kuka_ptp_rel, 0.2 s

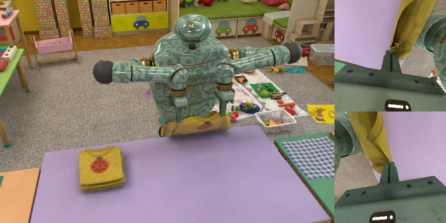R joints 136 40 -101 135 135 -96 31, 392 -131 921, 8 1 -100, 100 0 8, 2. L joints 135 27 -99 129 134 -94 37, 395 72 923, 9 -1 -100, -100 -1 -9, 3. Torso joints 168. Base. Camera 1440 -424 1683, -81 19 -55, 23 97 -1

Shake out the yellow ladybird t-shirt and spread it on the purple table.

R: PTP_REL {A1 0.04, A2 0.08, A3 0.02, A4 0.11, A5 0.01, A6 0.01, A7 0.04}
R: GRIP(0.0)
L: PTP_REL {A1 0.06, A2 -0.08, A3 0.02, A4 0.04, A5 0.03, A6 0.01, A7 0.09}
L: GRIP(0.0)
SET_base({forward 9.5, left 0.0, turn_left 0.00})
